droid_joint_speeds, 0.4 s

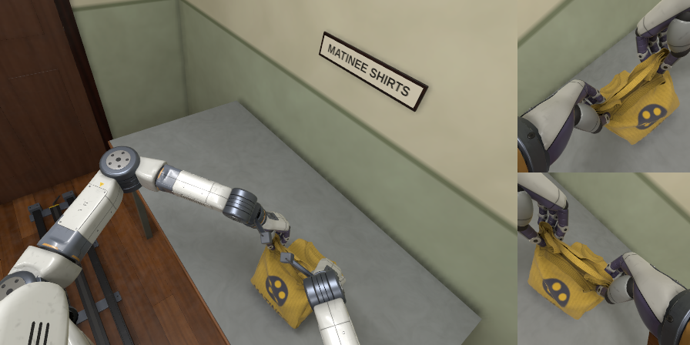R joints 104 39 -99 98 76 -59 57, 618 -101 222, -4 14 -99, 98 19 -1, 5, tips 17 38 124, 21 58 126, 4 58 125, -13 52 121, -28 54 109. L joints 103 32 -98 95 76 -60 58, 617 46 223, -5 -14 -99, -97 24 1, 6, tips 15 -40 122, 21 -60 124, 4 -62 124, -13 -58 122, -28 -60 109. Torso joints 656. Base. Camera 202 -247 1026, 51 49 -71, 74 -66 8

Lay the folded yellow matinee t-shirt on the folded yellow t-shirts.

[-0.07, -0.12, 0.02, -0.28, 0.09, 0.03, -0.19, 1.00, 0.000, 0.000, 0.000, 0.000, 0.000, 0.000, 0.000, 0.000, 0.000, 0.000, 0.000, 0.000, 0.000, 0.000, 0.000, -0.04, -0.09, -0.03, -0.26, 0.12, 0.07, -0.19, 1.00, 0.000, 0.000, 0.000, 0.000, 0.000, 0.000, 0.000, 0.000, 0.000, 0.000, 0.000, 0.000, 0.000, 0.000, 0.000, 0.001, 0.000, 0.000, 0.000]
